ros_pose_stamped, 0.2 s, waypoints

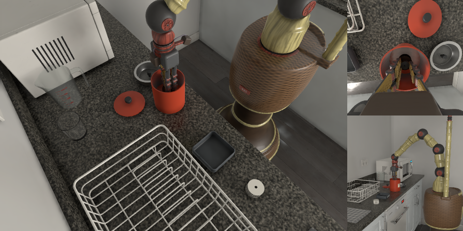R 557 -127 1020, -1 0 -100, -14 -99 0, 24. Base. Camera 888 324 1666, -33 -43 -84, -75 66 -4
pose: {position: {x: 0.5567, y: -0.1272, z: 1.0199}, orientation: {x: 0.998, y: -0.070, z: -0.006, w: 0.001}}
gripper: {position: 0.0239}
base: {forward: 0.0000, left: 0.0000, turn_left: 0.000}

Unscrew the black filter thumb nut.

pose: {position: {x: 0.5576, y: -0.1268, z: 1.0203}, orientation: {x: 0.986, y: 0.169, z: -0.006, w: 0.002}}
gripper: {position: 0.0145}
